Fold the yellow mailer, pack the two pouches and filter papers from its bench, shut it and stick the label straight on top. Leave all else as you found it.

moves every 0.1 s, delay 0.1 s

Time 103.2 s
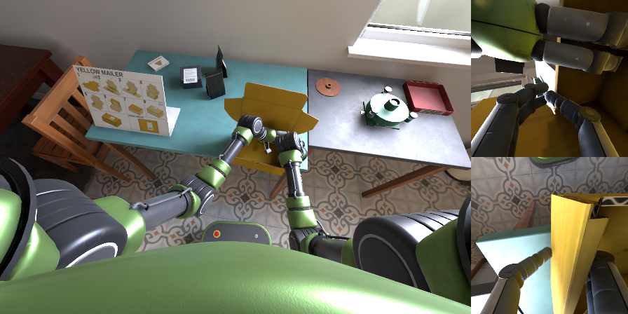C565 R560703342493598521402490517008t500496644i512522646m488519646e554654248 L561684358595531497470594516000t500502642i512490647m488490647e466644285

Rt500502499i500502501m500498499
Rt500501499i500500501
Rt500502499
Rt500508496i500495498m500494498 L500507498
Rt500513494i500491497m500490497 L500497499
Rt500513493i500491497m500489496 L499485498
R501500501500499500500t500514492i500491497m500488496 L497475498499499502500
R501500503500497500500t500516490i500488496m500485494 L484474496500494505500
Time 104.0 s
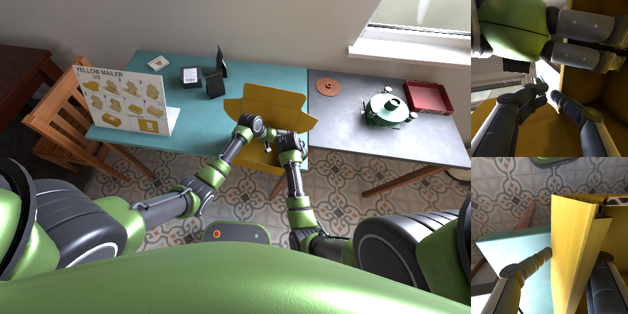C565 R560703342493598521402490517004t500498643i512520646m488518646e553654248 L560680357595531497469594515009t500516648i512490647m488490647e466645284

R502499506500495500500t500518489i500486495m500483493 L465479494502487509500t500522502
R502499508500493500500t500519487i500484494m500481492 L446485490502481513500t500509500
R501499509500491500500t500517489i500486495m500483493 L436487489503478514500t500483498
R501498509500491500500 L433489488503477515500t500473496
R502498510500491499500t500518489i500485495 L432491489503476516500t500475495
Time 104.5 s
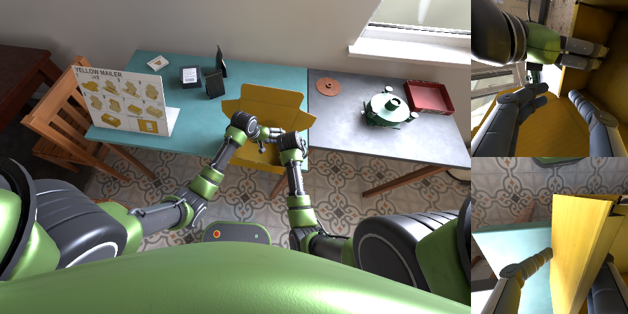C565 R560703344491598520401489508003t500499643i512520646m488518646e553653248 L543673354588545517454588509025t500532650i512490647m488490647e456650270

R502499510500491499500t500520487i500482494m500480492 L432493489503476516500t500485496
R503500510501490500500t500523485i500480493m500478491 L433493490503476516500
R502500508501492500500t500524483i500478491m500477490 L447494491503481512500t500497499
L468496494
L486498497
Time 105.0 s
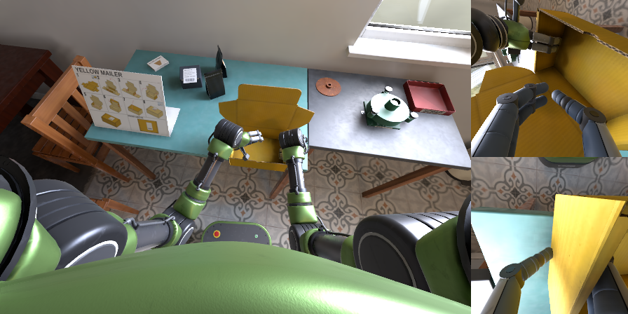C565 R562703348489598519401490496003t500499642i512520646m488517646e553653251 L517671351567560544436576495005t500512646i512490647m488490647e449653258

hold
hold
hold
hold
hold
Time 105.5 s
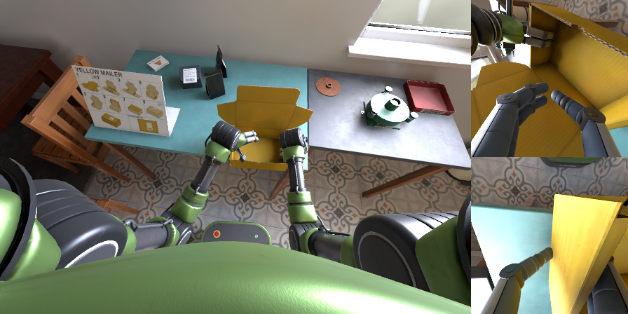C565 R562703348489598519401490495003t500499642i512520645m488518646e553653251 L516671351566560545435576494005t500512646i512490647m488490647e448653257

R499499498 L499499497
R499498497i500479492 L499499496
Rt500519488i500484494m500482492
Rm500482493
Rt500521486i500481493m500479491
Rt500522485i500480493m500478491
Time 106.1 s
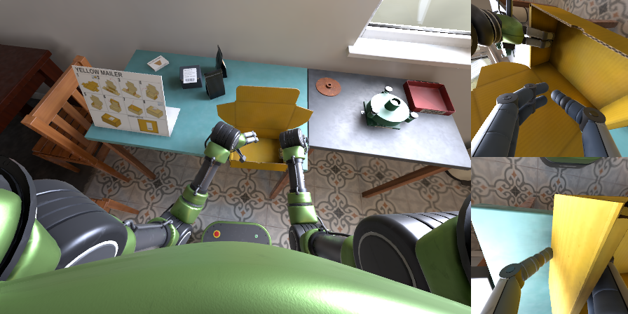C565 R561703348489598519401490495003t500499642i512520646m488518646e553653250 L516671350566560545435576494004t500512646i512490647m488490647e448653257

Rt500518489i500485495m500483493
Rt500517490i500486495
L500499499500500501500 B504501499
B512502497
B524503493
B535504490
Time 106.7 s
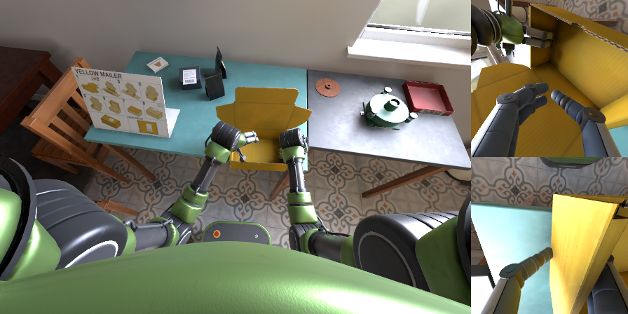C564 R561702349489597519401490495003t500499643i512520645m488518646e553653253 L516670351566560545434575495004t500512646i512490647m488490647e448653260

R500502503499500500500t500519488i500484495m500481492 L500502504 B544505488
Rt500521486i500483494m500477491 B551506487
Rt500524483i500480492m500475489 B556507485
B558507484
B557507484
